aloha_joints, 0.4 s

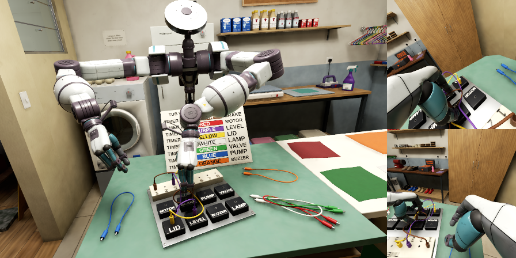R joints 115 68 -111 100 93 -29 40, 756 -322 169, 0 50 -87, 100 -1 -1, 14, tips 22 34 153, 23 82 155, 8 54 93. L joints 109 16 -110 86 47 -56 92, 821 -117 93, 7 -12 -99, -100 2 -7, 21, tips 21 -29 153, 23 -87 155, 9 -55 93. Torso joints 511. Base. Camera 1442 -127 536, -93 8 -35, 11 99 -7
[1.903, 0.278, -1.923, 1.507, 0.828, -0.976, 1.610, 0.18, 0.021, -0.029, 0.153, 0.023, -0.087, 0.155, 0.009, -0.055, 0.093, 2.003, 1.181, -1.939, 1.739, 1.614, -0.498, 0.706, 0.12, 0.022, 0.034, 0.153, 0.023, 0.082, 0.155, 0.008, 0.054, 0.093, 0.511, 0.000, 0.000, 0.000]

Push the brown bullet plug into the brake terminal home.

[1.939, 0.376, -1.886, 1.542, 0.936, -0.905, 1.543, 0.18, 0.022, -0.029, 0.153, 0.023, -0.087, 0.155, 0.009, -0.055, 0.093, 2.005, 1.183, -1.938, 1.739, 1.616, -0.500, 0.705, 0.12, 0.022, 0.034, 0.153, 0.023, 0.082, 0.155, 0.008, 0.054, 0.092, 0.510, 0.000, 0.000, 0.000]
